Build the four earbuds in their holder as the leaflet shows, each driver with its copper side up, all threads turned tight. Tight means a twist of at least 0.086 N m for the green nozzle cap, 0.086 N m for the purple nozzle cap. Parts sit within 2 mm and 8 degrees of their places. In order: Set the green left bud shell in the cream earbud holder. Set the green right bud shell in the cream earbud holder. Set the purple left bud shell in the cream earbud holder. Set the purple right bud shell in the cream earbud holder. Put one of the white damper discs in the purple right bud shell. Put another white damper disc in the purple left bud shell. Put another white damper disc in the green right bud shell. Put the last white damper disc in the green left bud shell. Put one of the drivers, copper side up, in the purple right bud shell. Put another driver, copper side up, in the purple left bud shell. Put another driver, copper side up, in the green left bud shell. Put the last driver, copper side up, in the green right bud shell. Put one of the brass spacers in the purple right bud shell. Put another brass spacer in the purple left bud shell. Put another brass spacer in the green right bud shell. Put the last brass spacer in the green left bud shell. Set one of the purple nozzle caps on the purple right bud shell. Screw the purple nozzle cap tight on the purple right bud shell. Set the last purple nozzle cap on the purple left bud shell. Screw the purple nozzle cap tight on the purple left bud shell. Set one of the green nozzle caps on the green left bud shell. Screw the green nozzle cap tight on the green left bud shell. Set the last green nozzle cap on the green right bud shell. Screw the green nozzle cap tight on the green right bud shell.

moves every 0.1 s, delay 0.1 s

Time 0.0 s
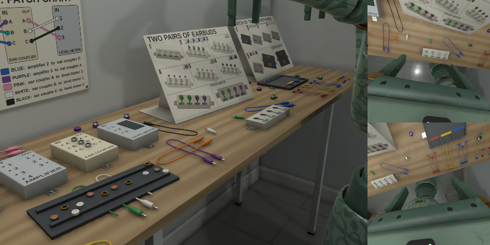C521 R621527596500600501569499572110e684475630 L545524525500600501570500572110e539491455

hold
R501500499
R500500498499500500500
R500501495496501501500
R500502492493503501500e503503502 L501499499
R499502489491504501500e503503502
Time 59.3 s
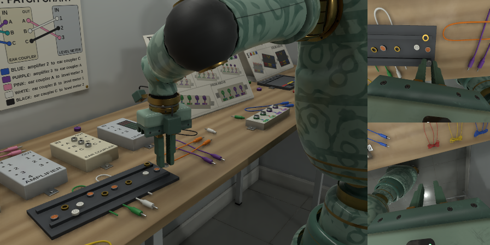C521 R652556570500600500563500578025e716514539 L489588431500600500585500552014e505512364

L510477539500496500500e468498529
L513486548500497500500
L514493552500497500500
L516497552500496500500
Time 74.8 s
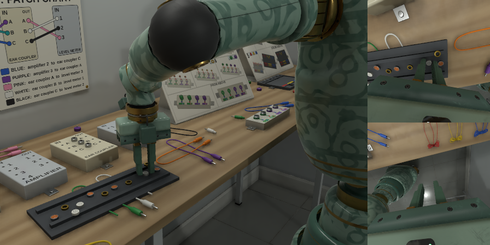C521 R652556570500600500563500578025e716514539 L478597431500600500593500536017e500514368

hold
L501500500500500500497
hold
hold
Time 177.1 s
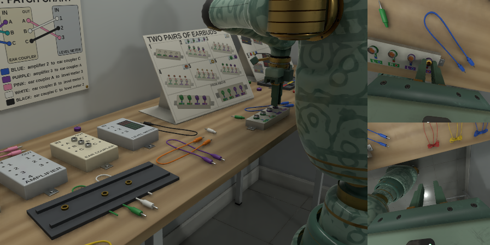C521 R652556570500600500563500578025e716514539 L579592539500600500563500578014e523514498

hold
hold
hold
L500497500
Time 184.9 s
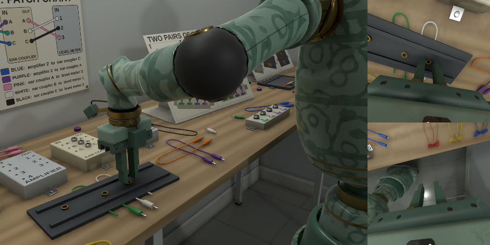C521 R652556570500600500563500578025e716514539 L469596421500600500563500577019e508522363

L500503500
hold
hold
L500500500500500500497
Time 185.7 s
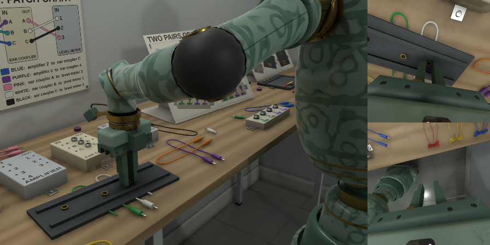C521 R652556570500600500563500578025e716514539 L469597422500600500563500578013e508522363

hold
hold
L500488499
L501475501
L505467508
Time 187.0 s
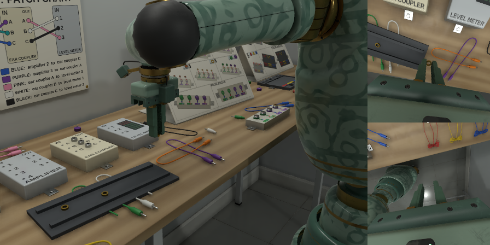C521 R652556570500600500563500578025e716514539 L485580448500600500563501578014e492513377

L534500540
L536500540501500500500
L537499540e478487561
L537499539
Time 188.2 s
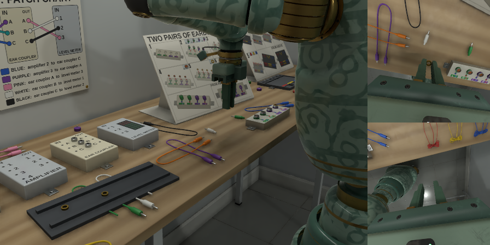C521 R652556570500600500563500578025e716514539 L534580497500600499563501577014e480502455

L539499537
L539500537
L539500536502500500500
L539502536
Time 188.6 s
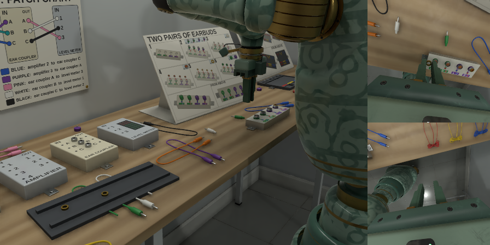C521 R652556570500600500563500578025e716514539 L552580513500600499563501577014e494502477

L538505535
L532511530e532516526
L524517523
L513520514
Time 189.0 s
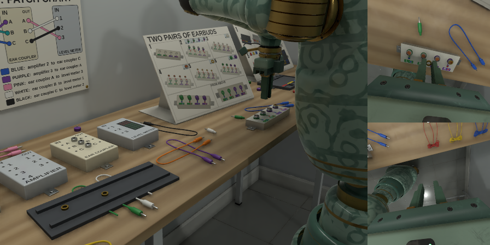C521 R652556570500600500563500578025e716514539 L568582527500600499563501578014e509505491

L505520506
L501513502
L500504500
hold
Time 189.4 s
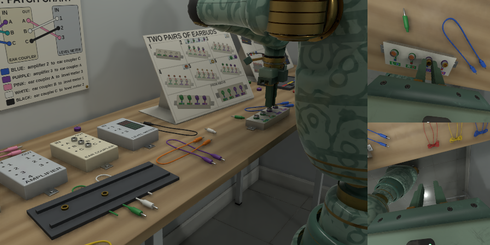C521 R652556570500600500563500578025e716514539 L571590531500600500563500578014e514511494

hold
hold
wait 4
L500501500
L499502500
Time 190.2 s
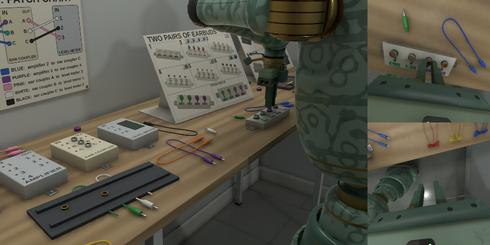C521 R652556570500600500563500578025e716514539 L571590531500600500563500578014e514512494

L500503500
L500503500
L500502499
hold
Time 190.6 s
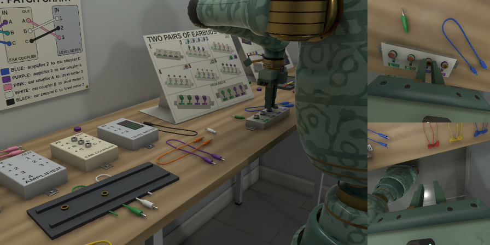C521 R652556570500600500563500578025e716514539 L571591531500600500563500578014e514512494

hold
hold
hold
hold
L500502500
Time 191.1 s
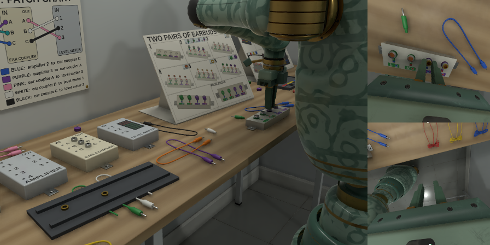C521 R652556570500600500563500578025e716514539 L571591531500600500563500578014e514512494

hold
hold
hold
hold
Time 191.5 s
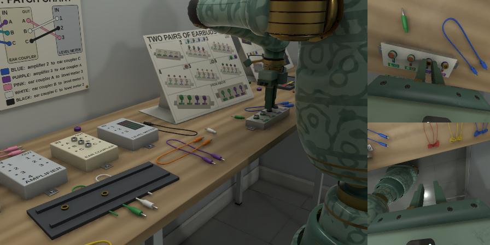C521 R652556570500600500563500578025e716514539 L571592531500600500563500578014e514513494

hold
L500498500
L500496500
hold
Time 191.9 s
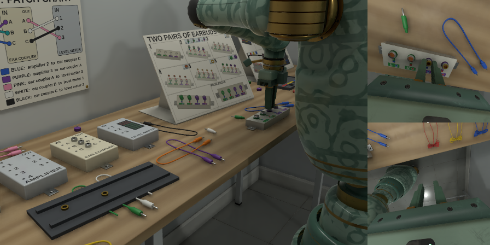C521 R652556570500600500563500578025e716514539 L571591531500600500563500578014e514512494

hold
hold
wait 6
L500499499496500497500
L500500499492500494500
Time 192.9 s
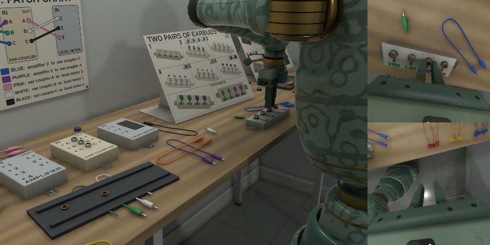C521 R652556570500600500563500578025e716514539 L571591531501600500563500577014e514512494

L500502499494500496500
L500503500
L500502499499500500500
hold
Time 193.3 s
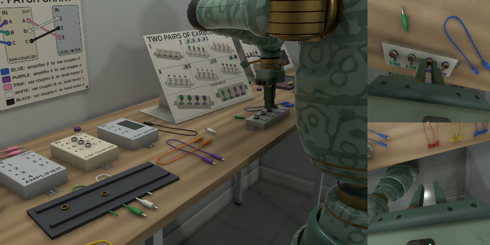C521 R652556570500600500563500578025e716514539 L571591531505600492563503577014e513514493

hold
hold
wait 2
L500501500
hold
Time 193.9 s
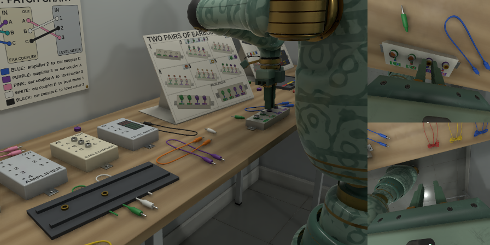C521 R652556570500600500563500578025e716514539 L571591531505600492563503577014e513514493

hold
hold
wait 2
L500501499500500500505
hold
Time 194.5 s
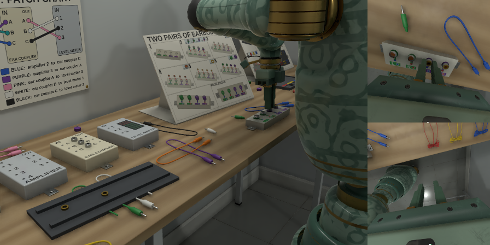C521 R652556570500600500563500578025e716514539 L571591531505600492563503577014e513514493

hold
hold
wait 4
L499488499500500500503
L496476497
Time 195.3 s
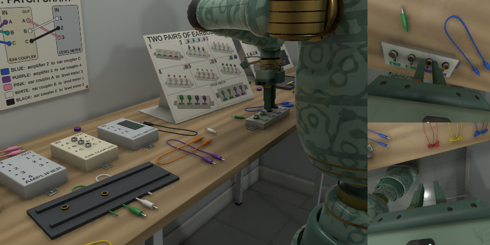C521 R652556570500600500563500578025e716514539 L571592531505600492563503577019e513515493

L486473488501500500500
L475477478
L466484471
L462491467500500501500
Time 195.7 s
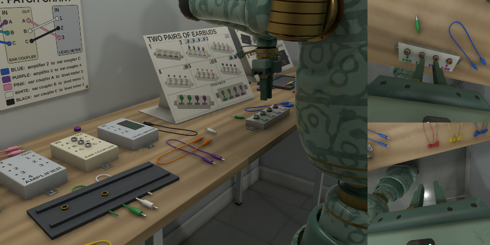C521 R652556570499600500563500578025e716514539 L565582526505600493563502577022e506506488

L460496466e464496463
L459499465500500501500
L459501464
L460500463
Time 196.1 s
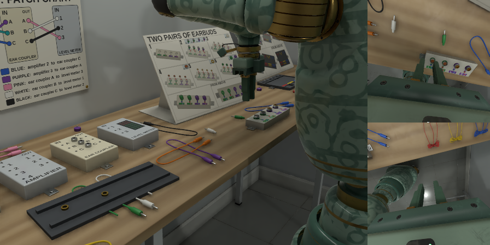C521 R652556570499600500563500578025e716515539 L545579510504600495563501577022e487503467

L461500463500500501500
L462501462
L462500461
L463500460
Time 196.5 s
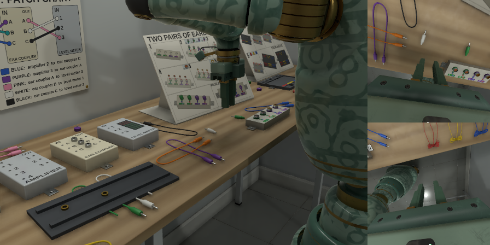C521 R652556570499600500563500578025e716515539 L531579496504600496563501577022e478503450

L464500460500500501500
L464501459
L464501458500500501500
L465500458
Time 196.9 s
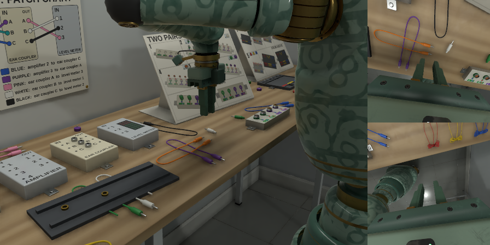C521 R652556570499600500563500578025e716515539 L514579479504600496563501578022e475505422

L466500458
L466500457
L466501457500500501500
L467501457
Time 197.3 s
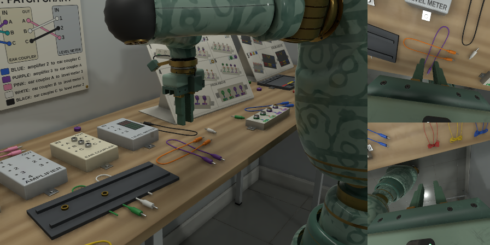C521 R652556570499600500563500578025e716515539 L499579462503600497563500578022e481510394

L468500456
L468500456500500501500
L467501456
L467501456e529509473
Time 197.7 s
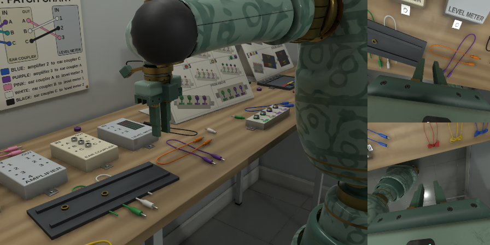C521 R652556570499600500563500578025e716515539 L485579444502600499563499578022e495514373

L467501456499500501500e526510478
L467501456500500501500e523509482
Re500499499 L468505457e519509487
L470511459500500501500e514509492
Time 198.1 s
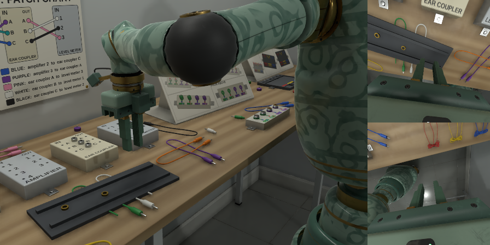C521 R651556570499600500563500578025e716515539 L470579425502600500563499578022e506518363

L476519467e510509495
L483525476
L491525487
L497522494
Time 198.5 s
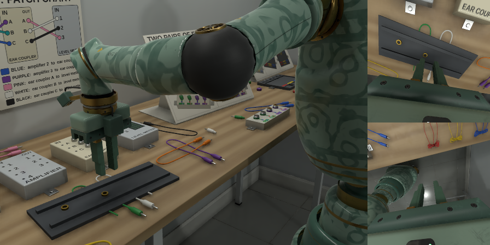C521 R652556570500600500563500578025e716515539 L459588411501600500563499578022e510522361

L499513498500500501500
hold
hold
hold
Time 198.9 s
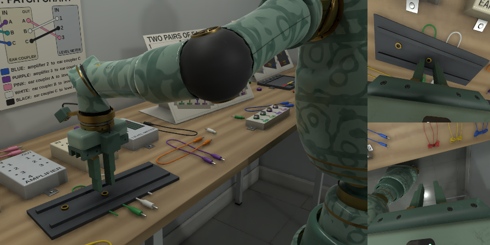C521 R652556570500600500563500578025e716515539 L458593410501600500563499578022e510522362

hold
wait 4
L501505500500500500497
L501510500500500500496
L500509500e499506502
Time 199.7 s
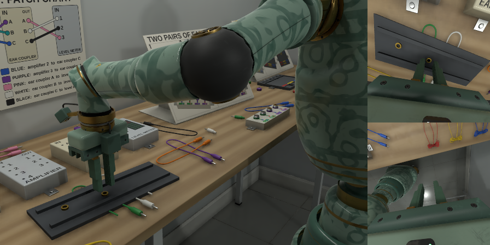C521 R652556570500600500563500578025e716515539 L458594410500600500563500578019e510522362

L500506500e500505501
L500503500
hold
hold
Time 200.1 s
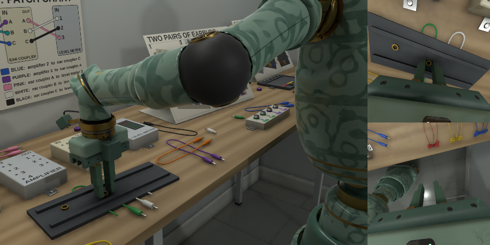C521 R652556570500600500563500578025e716515539 L458597410500600500563500578018e509524362

L500500500500500500497
L500500500500500500496
hold
L500500500500500500497
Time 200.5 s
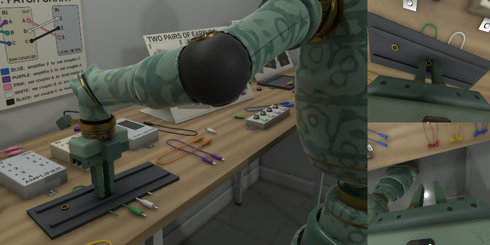C521 R652556570500600500563500578025e716515539 L458597410500600500563500578014e509524362

hold
L500499500500500500496
L500499499500500500509
hold
L501500500
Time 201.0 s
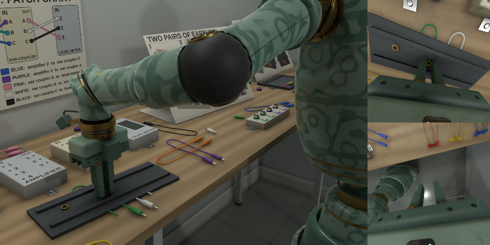C521 R652556570500600500563500578025e716515539 L458597410500600500563500578013e509523362

hold
L500500500
hold
hold
L500487500
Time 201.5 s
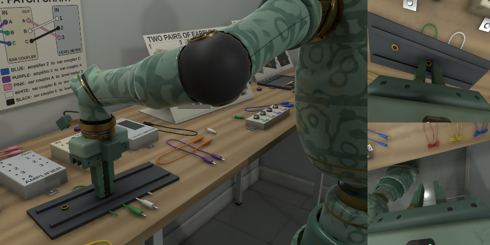C521 R652556570500600500563500578025e716515539 L458597410500600500563500578014e509523362

L501474501
L506467508e502493497
L511466518e498494500
L518473531e491491504
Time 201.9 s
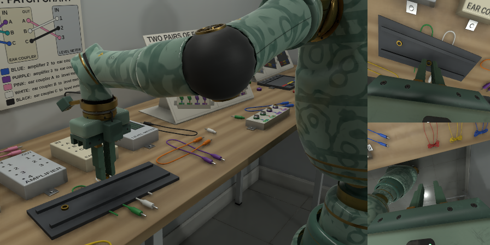C521 R652556570500600500563500578025e716515539 L460586413500600500563500578014e510521361

L525483540500500500500e486491508
L529491544e481492513
L530496545e477491517
L531499545e474491521
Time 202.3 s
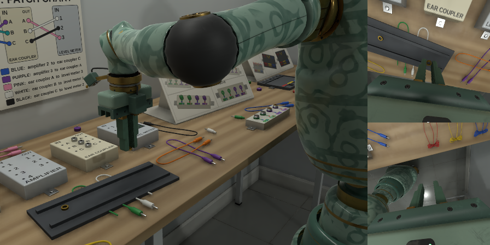C521 R652556570500600500563500578025e716515539 L471579430499600500563501578014e505518364

L532500545e472492526
L533500543
L535499542
L536499541
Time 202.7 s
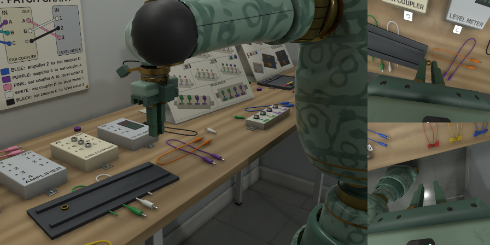C521 R652556570500600500563500578025e716515539 L486580448500600499563501578014e493514375

L537499541
L538500541501500500500
L538500540e476489560
L539499539e481487565
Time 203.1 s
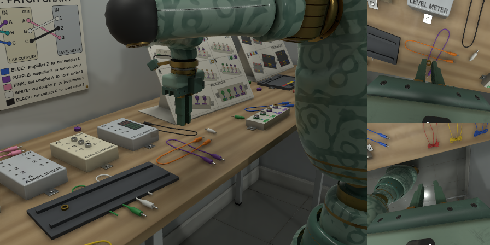C521 R652556570500600500563500578025e716515539 L502580466500600499563501578014e480510395

L539499539
L540500538
L540500538
L540499538
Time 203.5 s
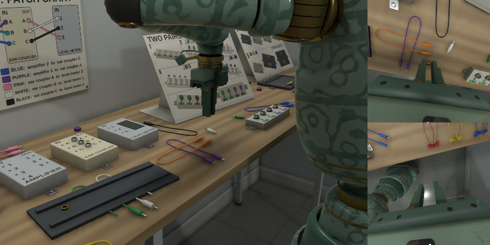C521 R652556570500600500563500578025e716515539 L519580482500600499563501578014e474505425

L541499537
L541499537
L541500537
L540500538
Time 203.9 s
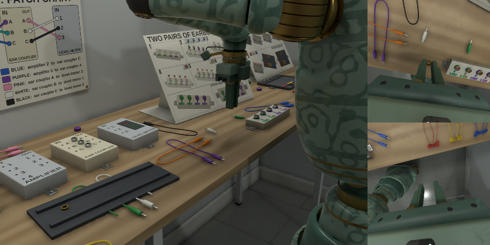C521 R652556570500600500563500578025e716515539 L537579497500600499563501578014e480503454

L540500537501500500500
L541502537
L540505536
L534511531
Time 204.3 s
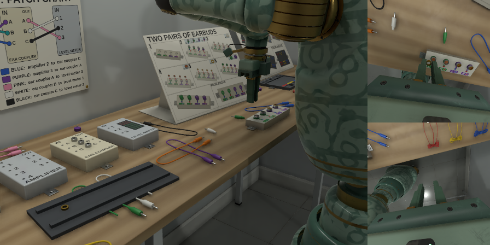C521 R652556570500600500563500578025e716515539 L555580513499600499563501578014e494502477

L526516524
L515520514
L506520506
L501513501
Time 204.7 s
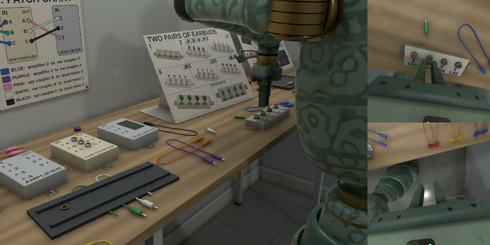C521 R652556570500600500563500578025e716515539 L564588522500600499563501578014e505508488

L500504500
hold
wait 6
L500501499
L500502499
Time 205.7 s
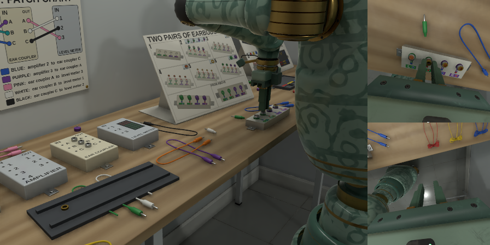C521 R652556570500600500563500578025e716515539 L564590522500600500563500578014e505510488

L500503500
L500503500
L500502499
L500501499
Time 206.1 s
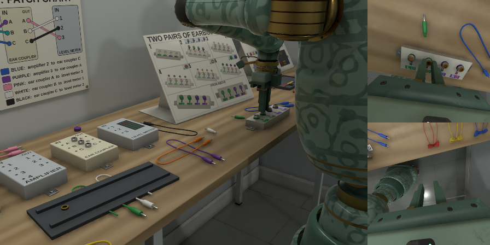C521 R652556570500600500563500578025e716515539 L564591522500600500563500578014e505511488

hold
hold
hold
hold
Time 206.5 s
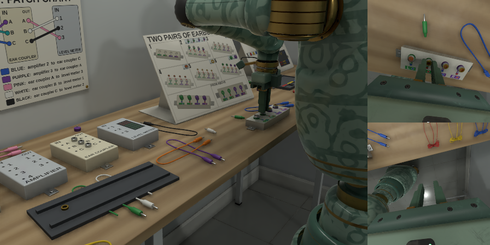C521 R652556570500600500563500578025e716515539 L564592522500600500563500578014e505511488

hold
L500500500
hold
L500500499
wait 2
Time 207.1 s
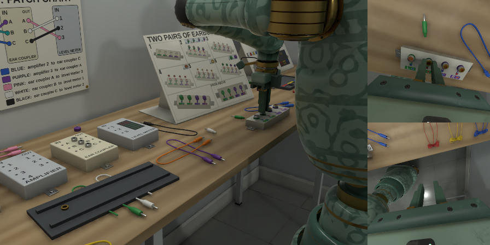C521 R652556570500600500563500578025e716515539 L564592522500600500563500578014e505511488

hold
L500500500500500500510
L500500500500500500505
hold
hold
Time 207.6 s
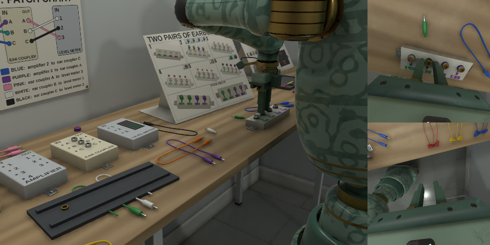C521 R652556570500600500563500578025e716515539 L564592522500600500563500578019e505512488

hold
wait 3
L499487498500500500503e497494498
L495475495
L484473487
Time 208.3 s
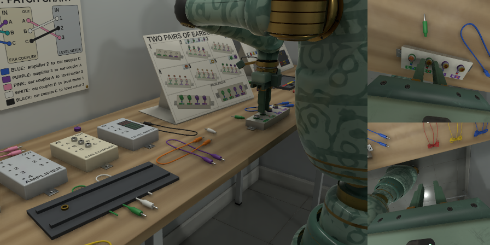C521 R652556570500600500563500578025e716515539 L564590522500600500563500578022e505511488

L473478476
L465485468
L460492464
L458497463e466500452
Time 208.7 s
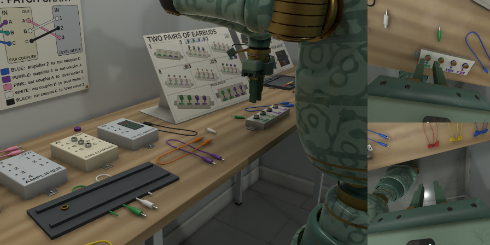C521 R652556570499600500563500578025e716515539 L553580513500600500563500578022e494503477

L458500462
L458501462
L458500462
L458500462
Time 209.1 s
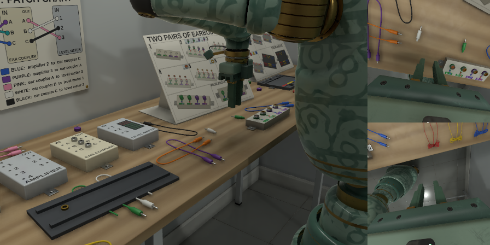C521 R652556570499600500563500578025e716515539 L535579497500600501563499578022e480503454

L458500461
L458501461
L459501461
L459500461
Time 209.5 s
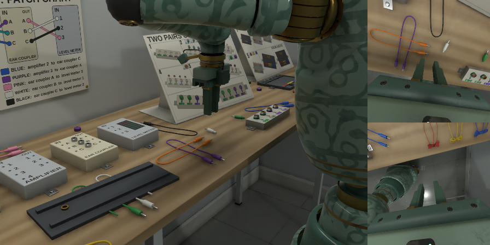C521 R652556570499600500563500578025e716515539 L516579481500600501563499578022e474505425

L459500460499500500500
L460501459
L460501459
L460500459
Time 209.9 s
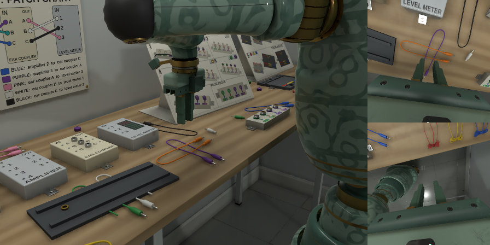C521 R652556570499600500563500578025e716515539 L499579464501600501563499578022e481509395

L461500459
L462501458
L462501457e527510471
L463500456e525510475
